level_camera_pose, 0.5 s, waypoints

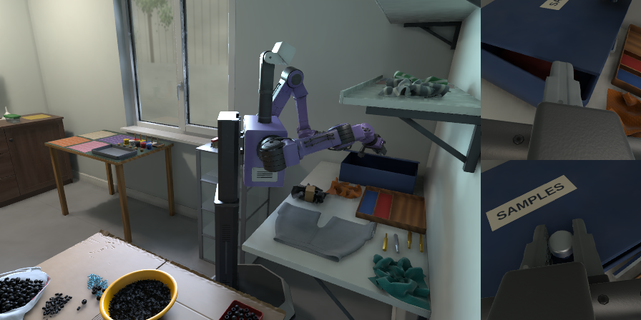R 755 453 1475, 70 58 42, 57 -11 -81, 25. L 564 462 1587, 93 34 -16, -17 0 -99, 0. Base. Camera 651, 1 33 94, 100 -2 0
R689613619570558542557489419025 L641615647593534484483500401000 B500500500

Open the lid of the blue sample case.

R691602623571559539559482421000
